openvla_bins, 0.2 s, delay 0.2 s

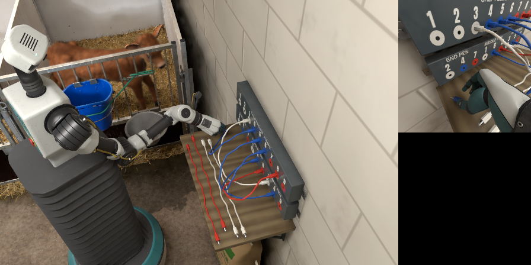R 101 -35 1743, 43 10 89, 80 42 -43, 11, tips 14 29 125, 15 65 125, 6 43 75, -10 40 66, -21 39 59. Base. Camera 1350, -5 -67 -74

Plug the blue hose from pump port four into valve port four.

127 131 132 127 129 129 29 128 128 128 128 128 128 128 128 128 128 128 128 128 128 128 128 128 128
